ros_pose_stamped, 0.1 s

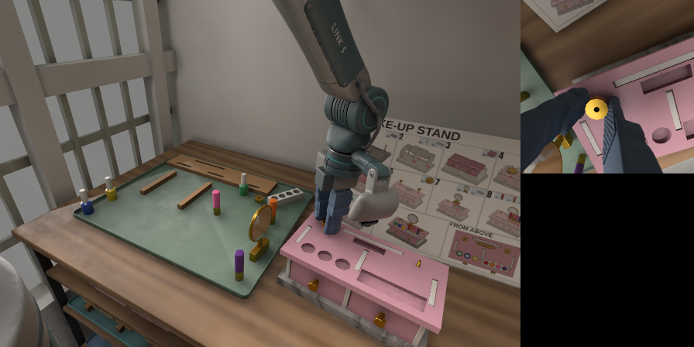R 586 -272 108, 0 0 -100, -66 -75 0, 24. Base. Camera 111 -376 483, 75 44 -49, 52 -85 4
pose: {position: {x: 0.5858, y: -0.2717, z: 0.1080}, orientation: {x: -0.936, y: 0.352, z: -0.001, w: 0.001}}
gripper: {position: 0.0244}
base: {forward: 0.0000, left: 0.0000, turn_left: 0.000}

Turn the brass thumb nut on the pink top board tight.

pose: {position: {x: 0.5853, y: -0.2711, z: 0.1092}, orientation: {x: -0.927, y: 0.376, z: 0.000, w: 0.001}}
gripper: {position: 0.0191}
